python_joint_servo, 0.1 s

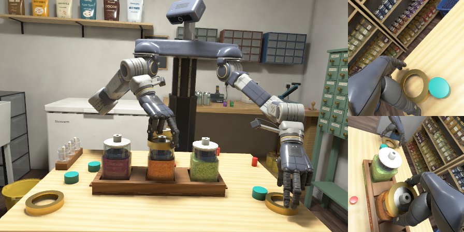R joints 33 63 -55 80 64 -80 -16, 579 -124 974, -1 0 -100, 67 74 -1, 82, tips 15 1 125, 24 100 126, 7 97 125, -10 43 56, -22 42 50. L joints 31 62 -62 55 51 -57 0, 686 226 863, 0 0 -100, -97 25 0, 96, tips 15 12 123, 24 -106 124, 6 -106 125, -10 -40 66, -21 -40 59. Torso joints 570. Base. Camera 1277 -132 1187, -98 6 -19, 5 100 5
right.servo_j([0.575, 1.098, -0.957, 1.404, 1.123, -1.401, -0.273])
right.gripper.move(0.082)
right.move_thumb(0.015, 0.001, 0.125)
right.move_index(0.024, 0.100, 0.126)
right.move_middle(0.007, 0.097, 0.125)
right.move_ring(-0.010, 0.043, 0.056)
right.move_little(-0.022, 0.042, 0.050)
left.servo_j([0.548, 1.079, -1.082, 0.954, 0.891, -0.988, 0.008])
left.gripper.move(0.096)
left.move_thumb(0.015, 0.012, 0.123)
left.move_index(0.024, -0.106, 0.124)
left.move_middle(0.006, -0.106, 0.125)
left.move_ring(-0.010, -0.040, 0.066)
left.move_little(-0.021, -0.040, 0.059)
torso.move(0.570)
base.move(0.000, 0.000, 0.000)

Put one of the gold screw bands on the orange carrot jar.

right.servo_j([0.564, 1.054, -1.003, 1.556, 0.806, -1.429, 0.257])
right.gripper.move(0.067)
right.move_thumb(0.017, 0.033, 0.123)
right.move_index(0.022, 0.086, 0.129)
right.move_middle(0.007, 0.076, 0.124)
right.move_ring(-0.011, 0.042, 0.056)
right.move_little(-0.021, 0.042, 0.051)
left.servo_j([0.546, 1.081, -1.082, 0.951, 0.891, -0.988, 0.007])
left.move_index(0.024, -0.105, 0.124)
